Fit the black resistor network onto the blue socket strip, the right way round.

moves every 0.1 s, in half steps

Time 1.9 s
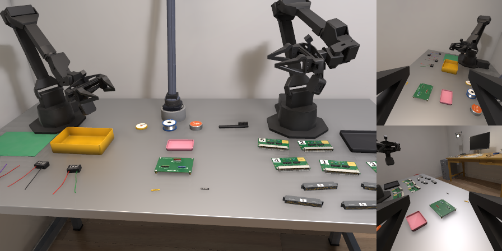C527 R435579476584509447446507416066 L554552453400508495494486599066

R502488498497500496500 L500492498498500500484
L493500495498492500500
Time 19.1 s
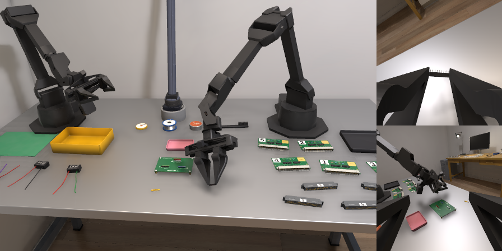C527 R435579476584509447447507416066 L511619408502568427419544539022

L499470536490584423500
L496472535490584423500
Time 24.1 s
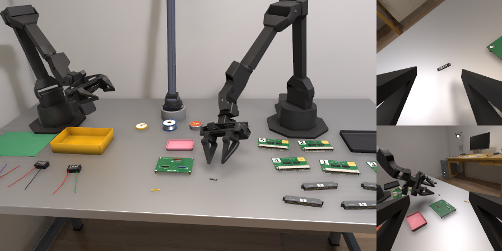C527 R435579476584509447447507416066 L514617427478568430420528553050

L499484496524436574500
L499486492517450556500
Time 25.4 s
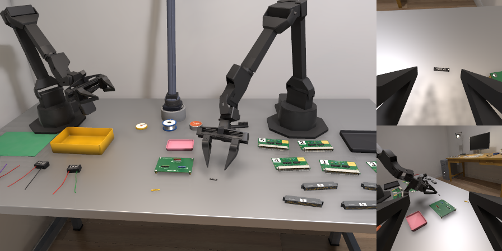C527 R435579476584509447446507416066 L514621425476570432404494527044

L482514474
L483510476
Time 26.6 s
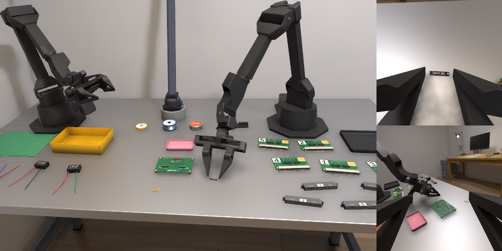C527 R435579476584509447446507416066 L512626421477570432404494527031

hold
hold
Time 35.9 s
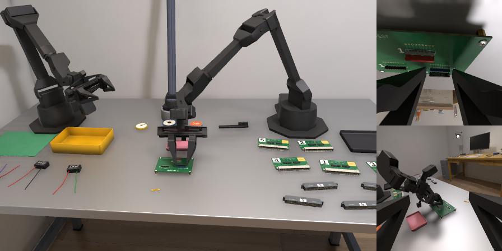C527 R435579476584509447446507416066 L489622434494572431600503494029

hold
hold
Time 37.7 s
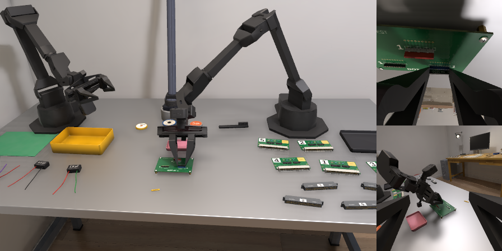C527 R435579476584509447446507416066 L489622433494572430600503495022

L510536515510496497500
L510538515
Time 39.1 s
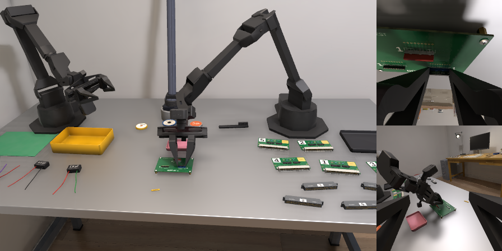C527 R435579476584509447446507416066 L489622433494572431600503495022

L487472496497502506512
hold
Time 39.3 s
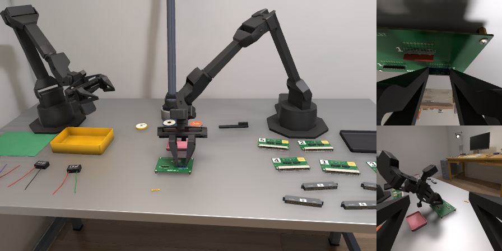C527 R435579476584509447446507416066 L489622433494572431600503495028

hold
hold
L490460497
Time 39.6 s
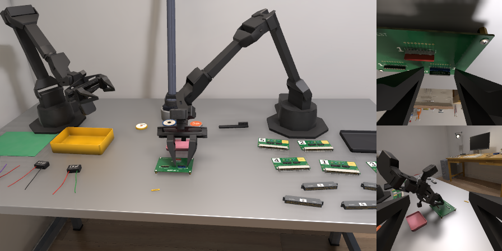C527 R435579476584509447446507416066 L489622433494572431600503495034

L492440499
L495414507
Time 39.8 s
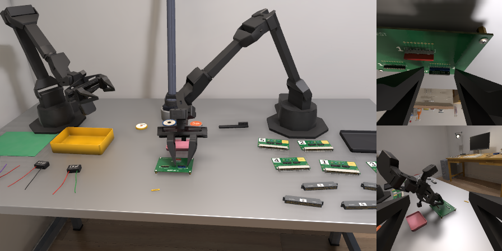C527 R435579476584509447446507416066 L489622433494572431600502494034

L501386520
L505376538
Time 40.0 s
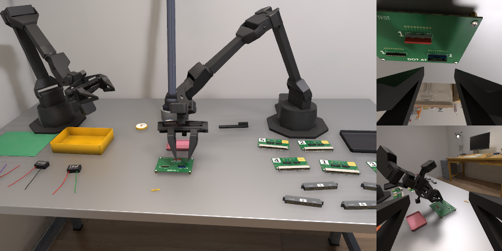C527 R435579476584509447446507416066 L490616434495572431600502495034

L511378555
L516396558
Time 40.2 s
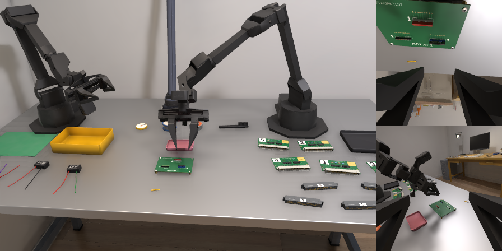C527 R435579476584509447446507416066 L491608437494572430600503495034

L517416550
L513438535
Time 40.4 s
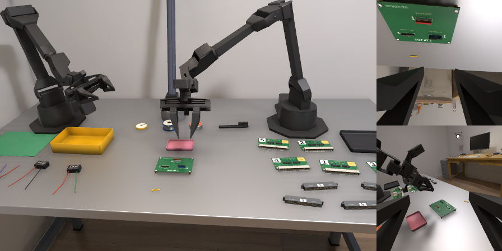C527 R435579476584509447446507416066 L492602442493572430600504494034

L507456519
hold
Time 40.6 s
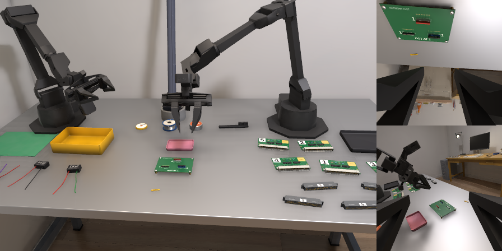C527 R435579476584509447446507416066 L493600444494572430600504495034

hold
hold
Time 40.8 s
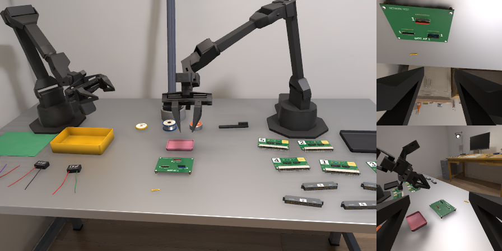C527 R435579476584509447446507416066 L494600444494572430600504495034

hold
hold
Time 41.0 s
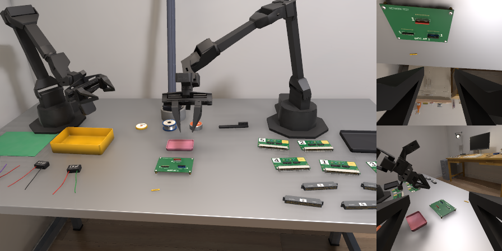C527 R435579476584509447446507416066 L494600444494572430600504495034

hold
hold
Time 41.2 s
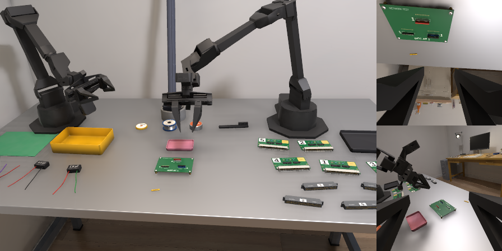C527 R435579476584509447446507416066 L494600444494572430600504495034

hold
hold
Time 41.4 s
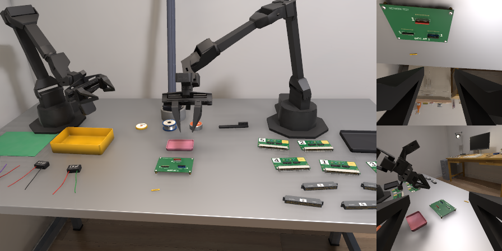C527 R435579476584509447446507416066 L494600444494572430600504495034

done
